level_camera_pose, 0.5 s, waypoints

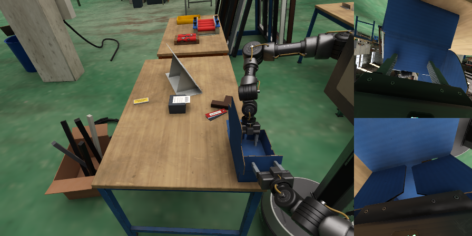R 304 836 724, -1 95 -30, 100 0 -4, 79. L 301 712 497, -1 35 94, -100 0 -1, 79. Base. Camera 1633, -6 65 76, 100 9 0
R576709431499595470600500496079 L575678374499535594400500499079 B500500500

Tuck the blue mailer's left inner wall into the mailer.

R576711431499595469600500496079 L574689392504523597400500504079
